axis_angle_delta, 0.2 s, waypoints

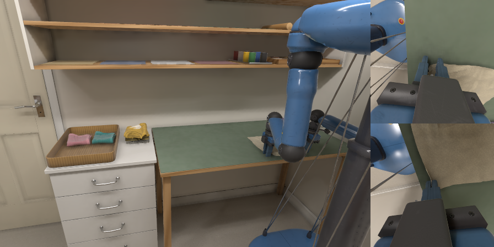R 294 -117 26, 7 0 -100, 100 -1 7, 2. L 320 128 16, 5 0 -100, 100 -2 5, 21. Base. Camera -646 844 620, 91 -20 -36, -21 -98 2

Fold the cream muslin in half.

right position: 0.0 0.0 0.0; gripper: 0.5
left position: 0.0 -0.1 -0.3
base: 0.0 0.0 0.0
